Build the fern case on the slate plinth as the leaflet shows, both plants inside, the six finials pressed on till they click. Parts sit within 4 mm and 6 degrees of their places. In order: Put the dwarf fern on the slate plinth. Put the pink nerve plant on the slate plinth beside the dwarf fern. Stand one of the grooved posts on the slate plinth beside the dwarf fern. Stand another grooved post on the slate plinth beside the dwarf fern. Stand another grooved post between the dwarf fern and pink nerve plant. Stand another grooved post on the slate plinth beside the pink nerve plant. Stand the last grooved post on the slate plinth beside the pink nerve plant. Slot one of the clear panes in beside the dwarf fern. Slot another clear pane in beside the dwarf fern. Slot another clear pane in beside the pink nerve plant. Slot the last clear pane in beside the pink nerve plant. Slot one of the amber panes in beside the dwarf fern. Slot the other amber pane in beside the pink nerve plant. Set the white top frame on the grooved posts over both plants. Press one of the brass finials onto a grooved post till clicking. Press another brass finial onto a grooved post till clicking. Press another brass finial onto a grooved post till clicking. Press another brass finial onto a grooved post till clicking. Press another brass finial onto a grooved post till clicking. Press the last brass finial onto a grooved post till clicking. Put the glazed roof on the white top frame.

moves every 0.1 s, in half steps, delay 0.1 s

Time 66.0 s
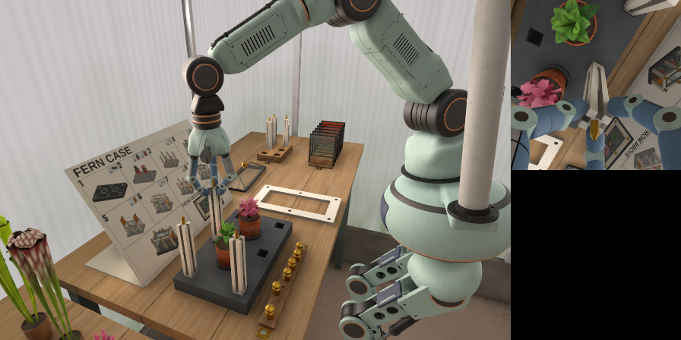C524 R474580399501600500410501543022t500482646i517511646m483509646e549482425

R500504504i494496498m508498497
R499510506
R500516502500498500500
R500520498502498502500
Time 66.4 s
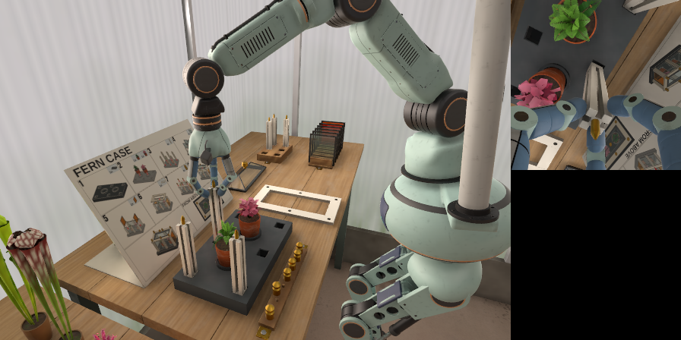C524 R474581400501600500410501543022t500482645i518510647m484509646e548483425

R502526496502498502500
R502528496502498500500i492499497
R500518498t500501500
Ri492501497m507498497
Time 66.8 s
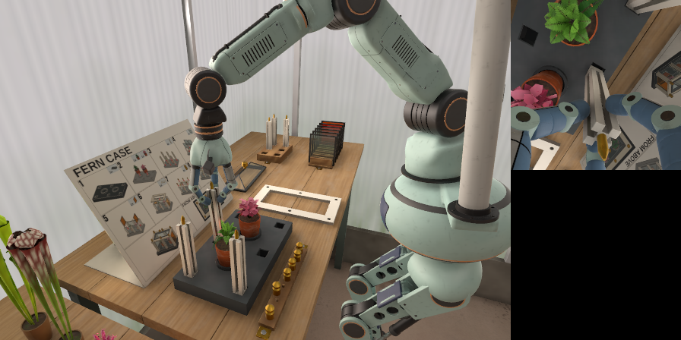C524 R474586399500600501409500542019t500485644i518508646m484508646e547484425

Rt500500501
hold
hold
R502498500m507500498
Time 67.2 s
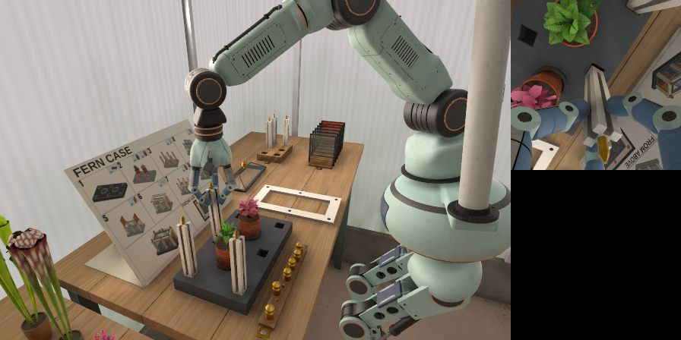C524 R474586399500600501409500542019t500485645i518509646m484507646e547484424

R502494500500498502500
R502494500500498504500t500501499i494497498m506498498
R504494498499500506500
R504496498499500506500
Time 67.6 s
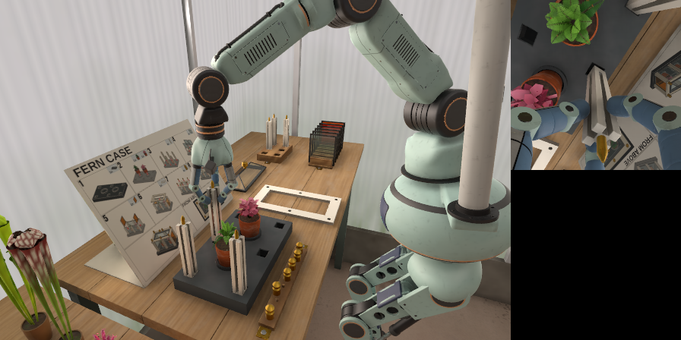C524 R474585399498600501409498541020t500485645i518509646m484508646e548483425

R504496500498498504500
hold
R500498500500500502500i493499497
hold
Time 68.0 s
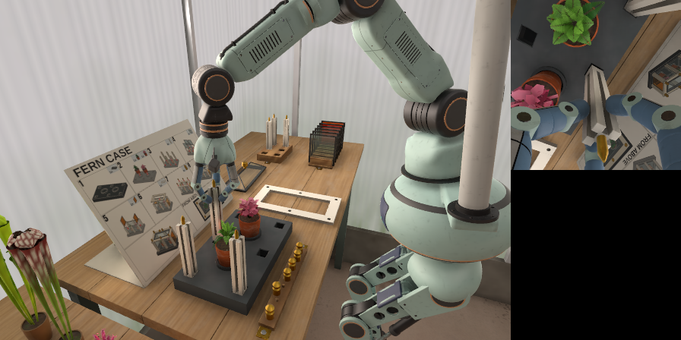C524 R475584399495600500409496540019t500485645i518508646m484507646e550481425

hold
hold
R500502500500498498500
R500502500500496498500
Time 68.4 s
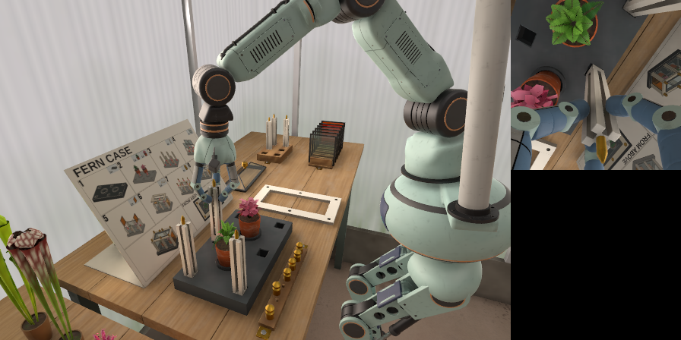C524 R475584399495600500409495540019t500485645i518509646m484507646e550481425

R500502500
R500504500500498500500
R500508500500496500500
R500514500
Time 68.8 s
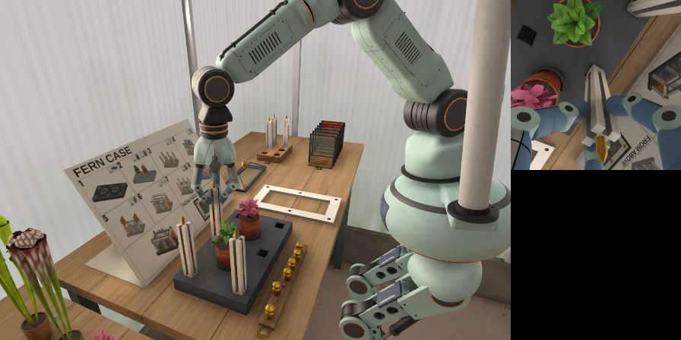C524 R475585399496600500408496538019t500485645i518509646m484507646e550481425

R500520500
R500524500
R500524500
R500514500
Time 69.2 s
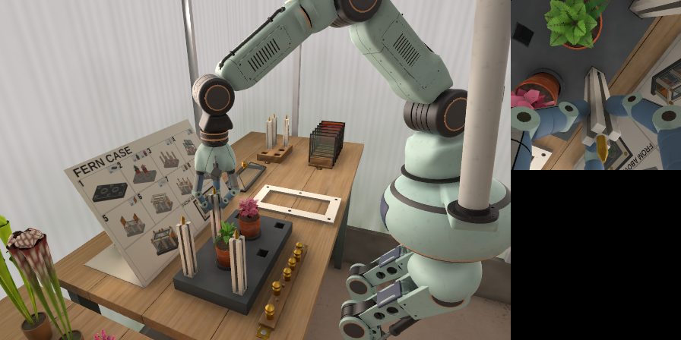C524 R475590399496600500407496537019t500485645i518509646m484507646e549483425

Ri493499498
hold
Rm507499497
Ri495499498m505499498
Ri498500500m502500500
Rt500499500i501501500m499501500
Rt500496500i503502500m497502500
Rt500494500i504503499m496503499
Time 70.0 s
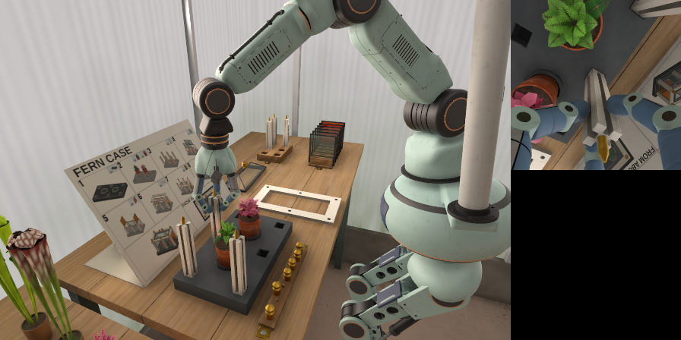C524 R475590399496600500407496537021t500484645i519510646m483508646e548483425

Rt500491501i507505500m492506500
Rt500492501i504503500m494505500
Rt500494501i502502501m496504501
hold
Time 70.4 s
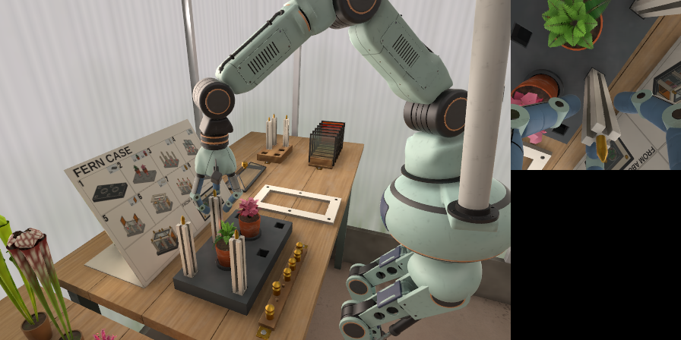C524 R475591399496600500407496537038t500475646i524513646m476513646e548483425

hold
hold
hold
hold
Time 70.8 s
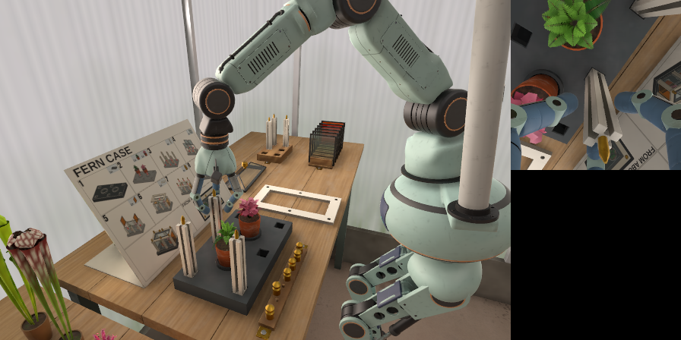C524 R475591399496600500407496537040t500473646i524514647m475514647e548483425

hold
R500480500
R500456500
R502426504
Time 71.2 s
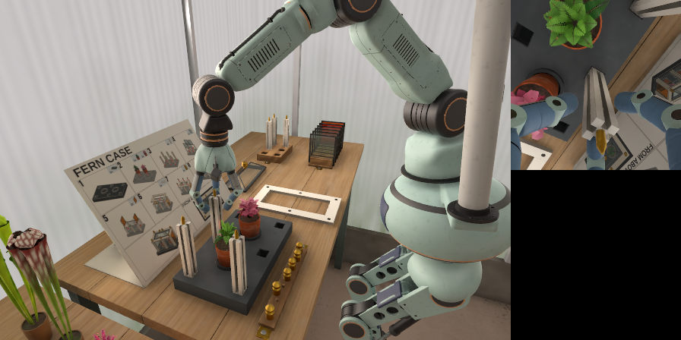C524 R475588399496600500407496537040t500473646i524514647m475514647e549483425

R505410516
R512424549
R519458582
R523480602500502498500
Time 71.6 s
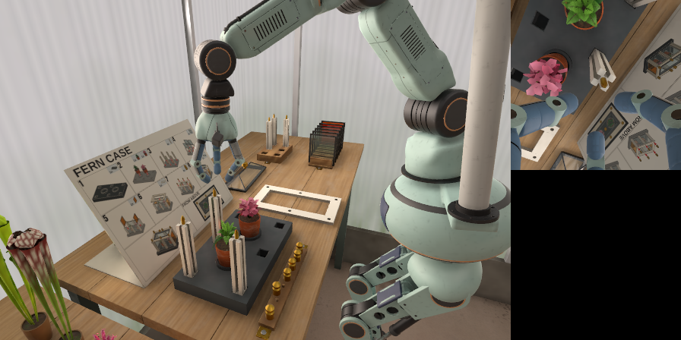C524 R477572407495600500407496537040t500473646i524514647m475514647e555476429

R525494605
R527498609
R527498609502500498500
R525498609
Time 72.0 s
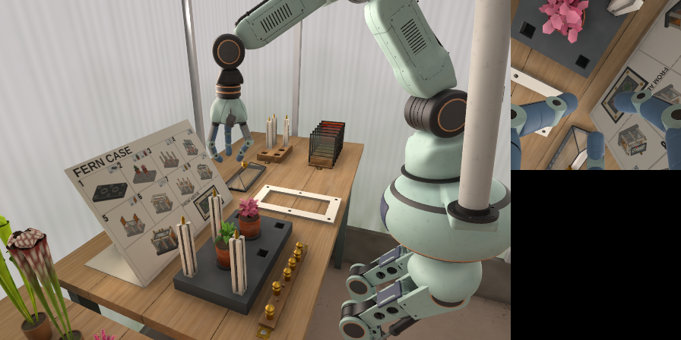C524 R482570430496600499407497538040t500473646i524514647m475514647e562470438

R525498611
R527498607502502498500
R527498605
R527498607500500498500
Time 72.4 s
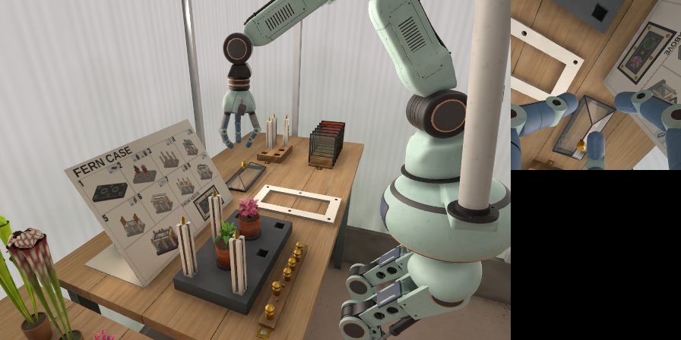C524 R487570454497600500408497539040t500473646i524514647m475514647e566468446

R525498609500500498500
R525498607
R525498607
R525498607502502498500
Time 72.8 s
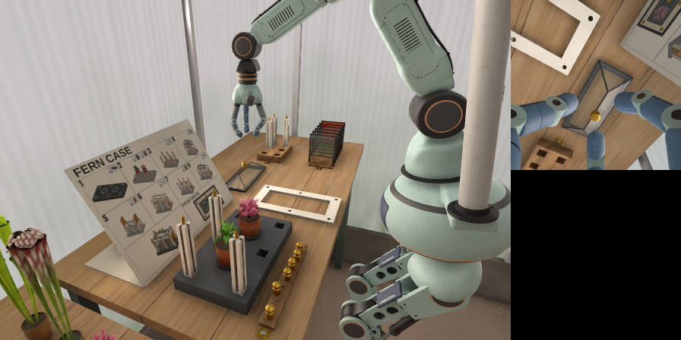C524 R492569477498600499408498539040t500473646i524514647m475514647e568467454

R527498611
R527500607
R527500607
R525498607502500498500
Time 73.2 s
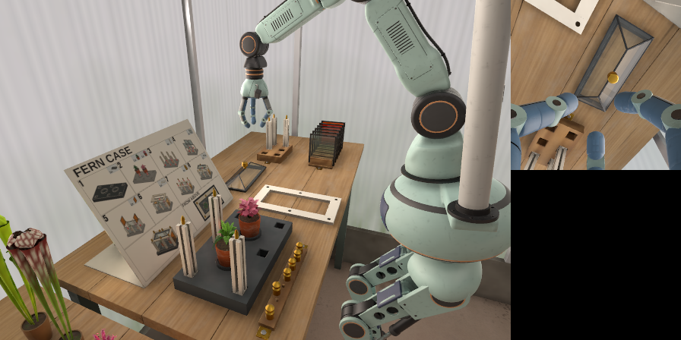C524 R498569501498600499408499539040t500473646i524514647m475514647e568470462

R527498609
R527498609500502498500
R527498609
R527500609
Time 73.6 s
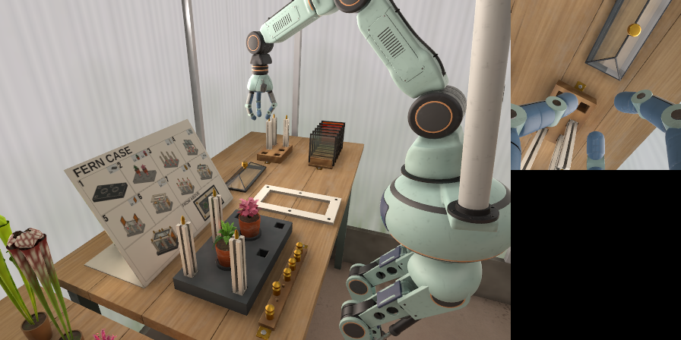C524 R503568525499600499408500540040t500473646i524514647m475514647e567474472

R525500607
R525498609502502498500
R525500607
R525514603
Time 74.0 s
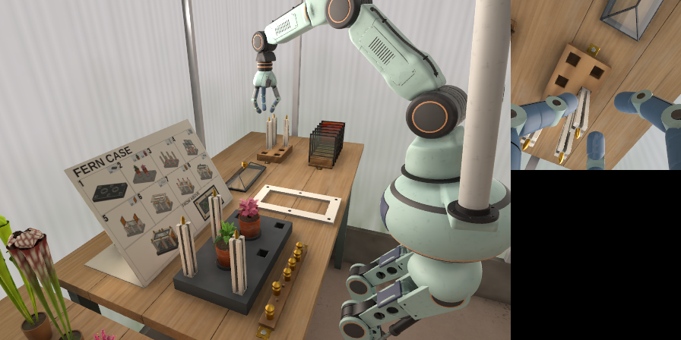C524 R508568549500600499409500541040t500473646i524514647m475514647e566483485

R522530588
R513540557
R504540524
R501524506
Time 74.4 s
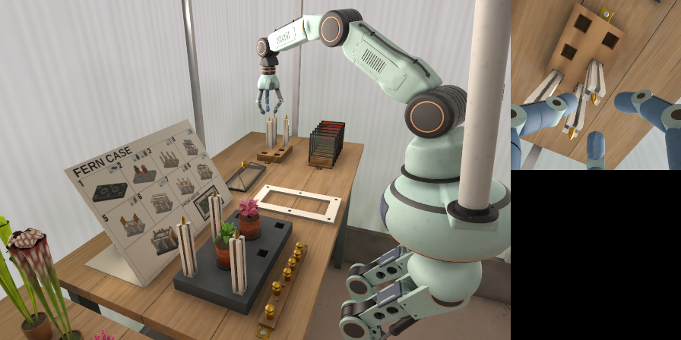C524 R512575565500600499409500541040t500473646i524514647m475514647e565495497

hold
R500502500
hold
hold
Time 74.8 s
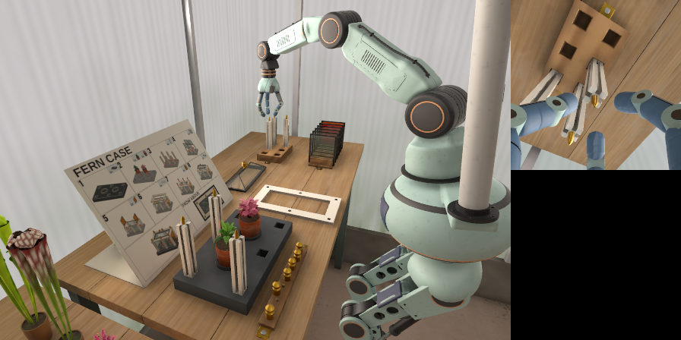C524 R512577565500600500409500541040t500473646i524514647m475514647e564497498

hold
R500510498
R500522498
R500534498
R500540500
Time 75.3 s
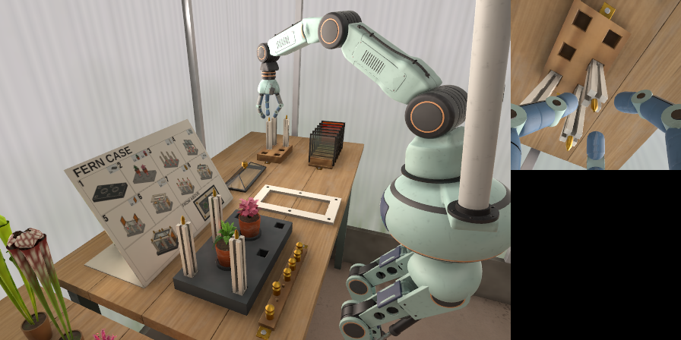C524 R512579565500600500409500541040t500473646i524514647m475514647e564497498

R500536500
R500524500
R500514500
hold
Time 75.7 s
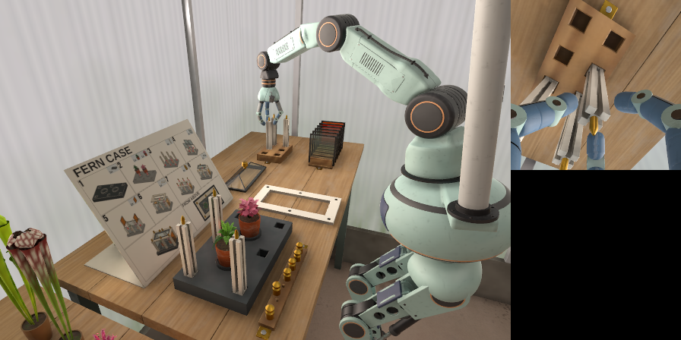C524 R512586565500600500409500541040t500473646i524514647m475514647e563499499

hold
Rt500505500i495497500m505497500
Rt500509500m509495500
Rt500504500m504498500
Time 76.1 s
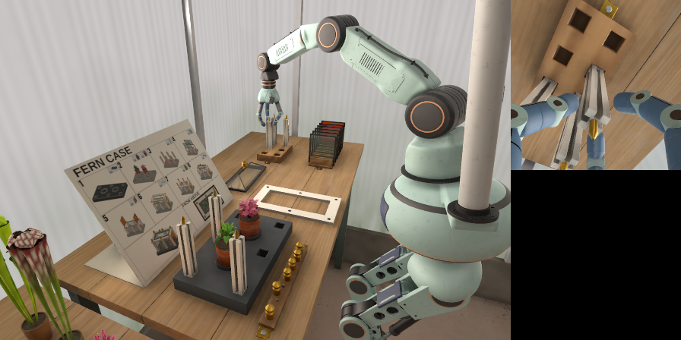C524 R512587565500600500409500541035t500475646i522513647m477513647e563499499

Rt500504500i495497500m505497500
Rt500501500i498499499m502499499
Rt500504498i494497497m506496497
Rt500505498i493496497m507496497
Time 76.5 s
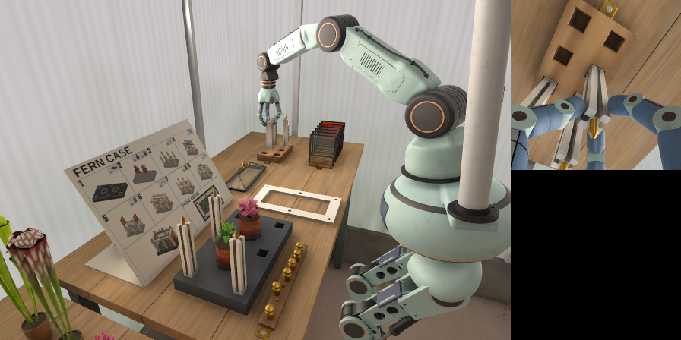C524 R512587565500600500409500541025t500480646i518510647m482510647e563499499

hold
R500496500i494497498
R500482500
R500468500
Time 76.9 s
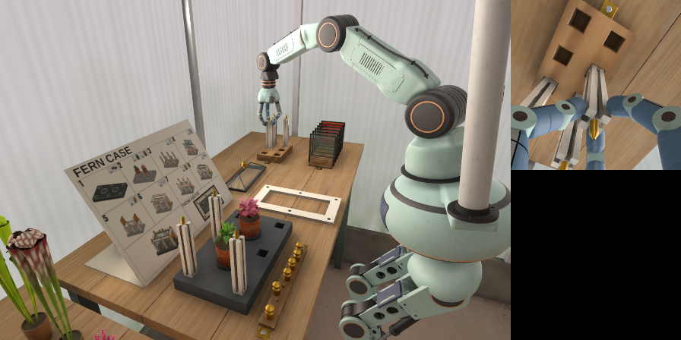C524 R512586565500600500409500541023t500481646i517510646m483509646e563499499

R500460500
R500462500
R500478500
R500492500
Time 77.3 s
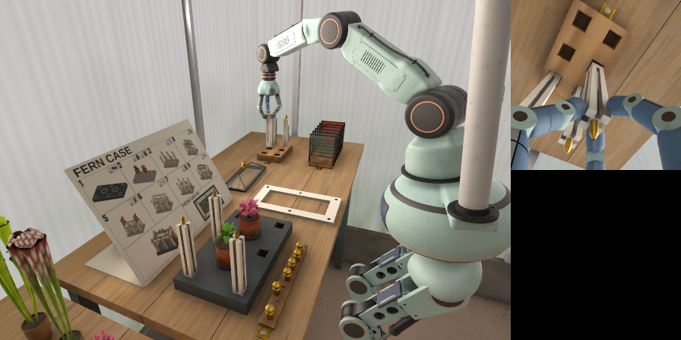C524 R512579565500600500409500541023t500481646i517510646m483509646e564497498

hold
hold
R500482498
R499462490
R497444466
